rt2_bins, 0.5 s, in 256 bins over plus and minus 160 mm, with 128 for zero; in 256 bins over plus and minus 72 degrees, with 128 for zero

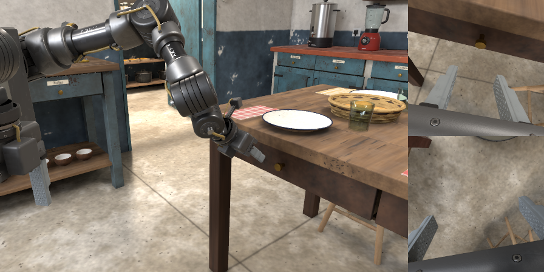R 367 -212 842, 0 0 -100, 0 100 0, 110. L 685 269 746, 54 54 -64, 71 -70 0, 50. Camera 656 -510 1084, -12 93 -35, 99 13 0

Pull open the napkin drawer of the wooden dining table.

0 128 128 128 128 128 128 0 175 167 92 128 129 127 140
